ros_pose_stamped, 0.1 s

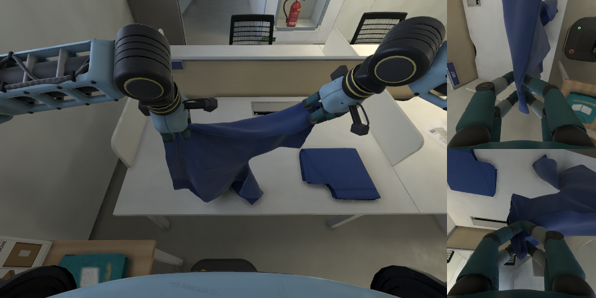R 473 -239 1235, 39 7 -92, -20 98 -1, 0, tips 19 -2 131, 19 6 132, -19 8 130, -19 -9 130. L 420 104 1235, 34 2 -94, -94 -5 -34, 0, tips 19 -1 129, 19 -14 134, -19 -8 133, -19 8 133. Base. Head 0 55. Camera 126 -1 1574, 57 0 -82, 0 -100 0
right_pose: {position: {x: 0.4730, y: -0.2394, z: 1.2345}, orientation: {x: -0.100, y: 0.974, z: 0.018, w: 0.205}}
right_gripper: {position: 0.0000}
right_thumb: {thumb_x: 0.0186, thumb_y: -0.0024, thumb_z: 0.1311}
right_index: {index_x: 0.0186, index_y: 0.0064, index_z: 0.1324}
right_middle: {middle_x: -0.0186, middle_y: 0.0080, middle_z: 0.1296}
right_ring: {ring_x: -0.0186, ring_y: -0.0090, ring_z: 0.1299}
left_pose: {position: {x: 0.4203, y: 0.1041, z: 1.2353}, orientation: {x: -0.716, y: 0.676, z: -0.118, w: 0.127}}
left_gripper: {position: 0.0000}
left_thumb: {thumb_x: 0.0186, thumb_y: -0.0009, thumb_z: 0.1291}
left_index: {index_x: 0.0186, index_y: -0.0136, index_z: 0.1343}
left_middle: {middle_x: -0.0186, middle_y: -0.0078, middle_z: 0.1328}
left_ring: {ring_x: -0.0186, ring_y: 0.0078, ring_z: 0.1325}
base: {forward: 0.0000, left: 0.0000, turn_left: 0.000}
head: {pan: 0.000, tilt: 0.962}

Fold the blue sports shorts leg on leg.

right_pose: {position: {x: 0.4935, y: -0.2327, z: 1.2149}, orientation: {x: -0.103, y: 0.973, z: 0.019, w: 0.205}}
right_gripper: {position: 0.0001}
right_thumb: {thumb_x: 0.0186, thumb_y: 0.0266, thumb_z: 0.1099}
right_index: {index_x: 0.0186, index_y: -0.0357, index_z: 0.0954}
right_middle: {middle_x: -0.0186, middle_y: -0.0284, middle_z: 0.1005}
right_ring: {ring_x: -0.0186, ring_y: 0.0283, ring_z: 0.1015}
left_pose: {position: {x: 0.4326, y: 0.1095, z: 1.2155}, orientation: {x: -0.727, y: 0.664, z: -0.117, w: 0.127}}
left_thumb: {thumb_x: 0.0186, thumb_y: -0.0270, thumb_z: 0.1103}
left_index: {index_x: 0.0186, index_y: 0.0351, index_z: 0.0949}
left_middle: {middle_x: -0.0186, middle_y: 0.0350, middle_z: 0.0962}
left_ring: {ring_x: -0.0186, ring_y: -0.0348, ring_z: 0.0961}
base: {forward: 0.0001, left: 0.0000, turn_left: 0.000}
head: {pan: 0.000, tilt: 0.960}
